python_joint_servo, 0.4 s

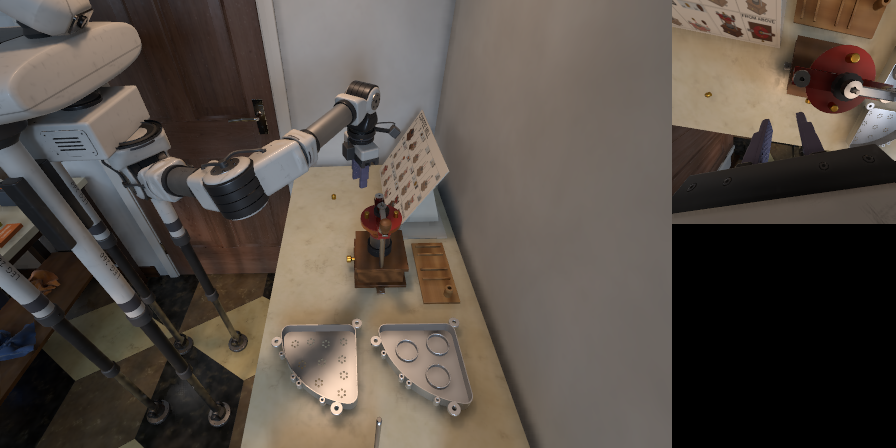R joints 41 104 -83 95 -73 95 33, 749 79 276, -3 3 -100, 39 -92 -4, 34. Torso joints 668. Base. Camera 720 -667 786, -4 74 -67, 100 1 -5
arm.servo_j([0.720, 1.812, -1.456, 1.663, -1.276, 1.652, 0.573])
arm.gripper.move(0.034)
torso.move(0.668)
base.move(0.000, 0.000, 0.000)

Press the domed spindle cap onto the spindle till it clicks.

arm.servo_j([0.581, 1.745, -1.543, 1.739, -1.359, 1.563, 0.581])
